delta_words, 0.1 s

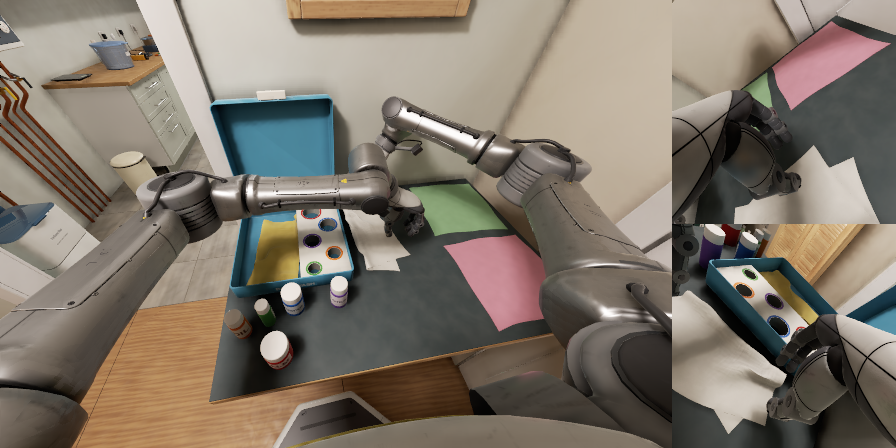R 91 452 571, -1 100 0, -90 -1 -44, 43, tips 14 21 134, 25 80 135, 7 81 135, -11 81 131. L 174 452 407, 0 100 0, -98 0 -22, 41, tips 14 -22 134, 25 -80 136, 7 -79 136, -11 -80 132. Base. Head -12 46. Camera 542, 0 72 69, 100 0 0

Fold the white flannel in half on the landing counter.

R left 1 down 14 near 3 ccw 2 tipleft 1 open 1t500500500i500500500m499501500r500500500 L right 1 down 14 near 2 ccw 3 tipleft 1 open 1t500500500 B500500500
